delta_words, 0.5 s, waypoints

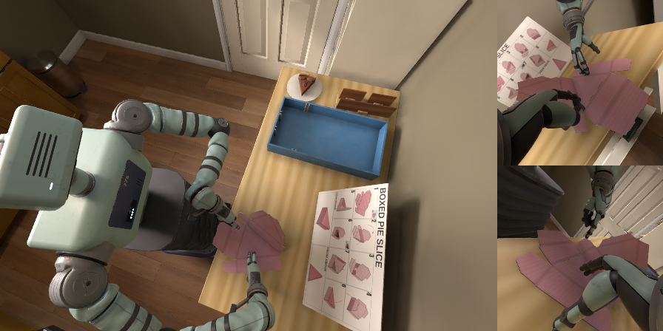R -52 939 -66, -11 99 11, 0 -11 99, 81, tips 13 -10 103, 18 89 104, 3 89 106. L -137 901 111, -8 100 4, -87 -9 49, 0, tips 27 -66 79, 24 -92 102, 4 -34 54. Base. Camera 971, -6 94 34, 100 6 0

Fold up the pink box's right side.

R right 0 ccw 1t500500500i500500500m500500500 L right 24 down 33 near 50 tipaway 2 ccw 12 tipleft 4t500500501i500499500m500500501 B500500500
